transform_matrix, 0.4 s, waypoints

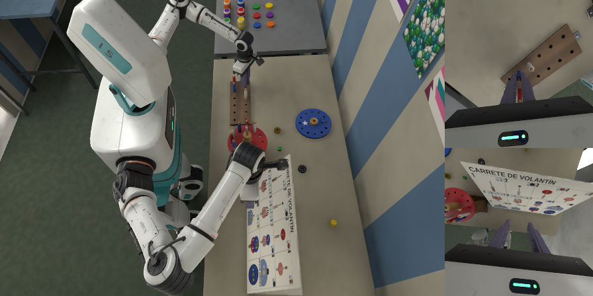R 379 -249 315, 0 0 -100, -8 -100 0, 48. L 411 408 69, 0 0 -100, -57 -82 0, 13. Base. Camera 358 -588 1226, -5 49 -87, 100 -4 -8
right matrix: 0.997 -0.079 0.003 0.379 -0.079 -0.997 -0.003 -0.249 0.003 0.003 -1.000 0.315; gripper: 0.048
left matrix: 0.818 -0.575 0.001 0.411 -0.575 -0.818 0.000 0.408 0.001 -0.001 -1.000 0.069; gripper: 0.013
base: 0.000 0.000 0.000

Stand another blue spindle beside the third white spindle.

left matrix: 0.765 -0.644 -0.001 0.414 -0.644 -0.765 0.004 0.378 -0.003 -0.003 -1.000 0.147; gripper: 0.008
